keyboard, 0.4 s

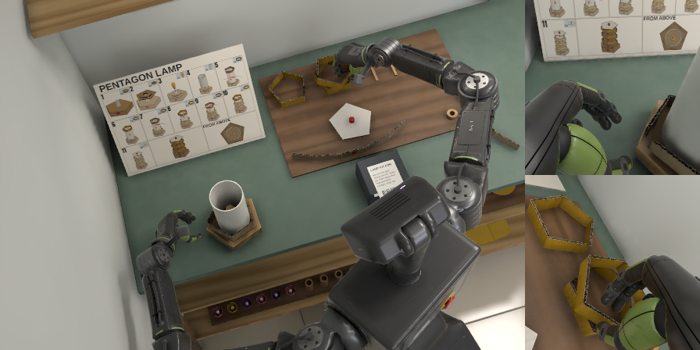R 89 1675 1191, -6 100 6, -78 -9 62, 18, tips 15 31 124, 24 64 125, 6 63 126, -10 40 66, -21 39 59. L -346 1674 718, 51 82 26, 47 -1 -88, 39, tips 15 -20 124, 24 -73 126, 6 -74 125, -10 -40 66, -21 -39 59. Base. Camera 1740, -8 88 46, 100 9 0

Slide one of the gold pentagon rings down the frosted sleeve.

R> f7 x13 thumb 0 4 0 index 0 -4 0 middle 0 -8 0 L> s1
